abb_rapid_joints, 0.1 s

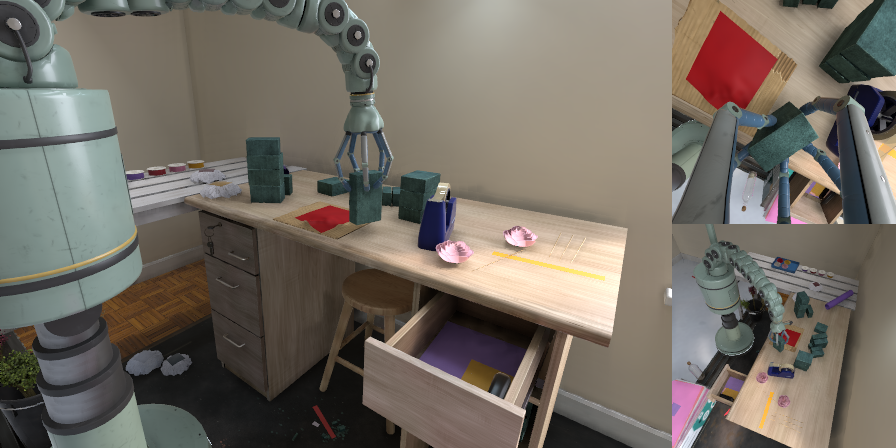R joints 7 28 12 4 -1 24 80, 626 -269 291, 10 -4 -99, -35 -94 0, 36, tips 0 -28 191, 44 -14 191, 13 19 190, -13 18 190, -43 -14 191. Torso joints 226. Camera -151 -786 523, 74 58 -34, 62 -78 0
MoveAbsJ [6.9,28.5,12.2,4.3,-0.8,23.7,79.5], vmax, fine, tool0;
g_MoveTo 36.2;
Set_thumb [0.0,-28.2,190.8];
Set_index [44.0,-14.3,190.7];
Set_middle [13.5,18.5,189.6];
Set_ring [-12.8,17.7,190.3];
Set_little [-43.3,-14.1,190.8];
Set_torso [225.8];

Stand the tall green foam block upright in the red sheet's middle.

MoveAbsJ [1.9,27.5,12.6,5.5,-3.6,23.0,89.8], vmax, fine, tool0;
g_MoveTo 21.5;
Set_thumb [0.0,-17.7,187.2];
Set_index [25.0,-11.3,187.6];
Set_middle [9.6,10.8,186.7];
Set_ring [-5.8,6.6,186.3];
Set_little [-26.3,-12.1,187.8];
